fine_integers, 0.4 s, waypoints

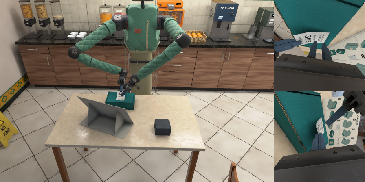R 529 -203 119, 86 -5 -50, 50 -3 87, 0. L 608 -181 133, -2 -57 -82, 100 -6 2, 18. Base. Camera 2132 -44 1136, -84 -1 -54, -1 100 1
52864,-20318,11922,16190,15315,8835,20,60814,-18110,13290,19351,18139,-5894,1807,0,0,0

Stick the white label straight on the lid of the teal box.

52324,-20203,10432,16177,15326,8845,5,60610,-20586,10714,19319,18120,-5885,1807,-3,6,0
